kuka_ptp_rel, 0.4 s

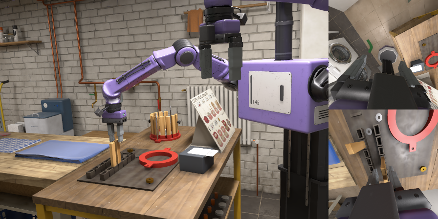R joints 121 -1 -32 68 52 -72 128, 596 -410 145, 0 0 -100, -62 79 0, 32. L joints 149 22 39 70 4 -117 65, 536 211 436, 0 0 -100, 0 -100 0, 94. Torso joints 829. Base. Camera 1006 772 494, -48 -86 -19, -87 49 -6

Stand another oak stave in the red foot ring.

R: PTP_REL {A1 -0.93, A2 0.19, A3 0.32, A4 -0.17, A5 -0.18, A6 1.05, A7 -0.37}
L: PTP_REL {A1 0.03, A2 0.07, A3 -0.01, A4 0.07, A5 -0.04, A6 0.02, A7 -0.03}
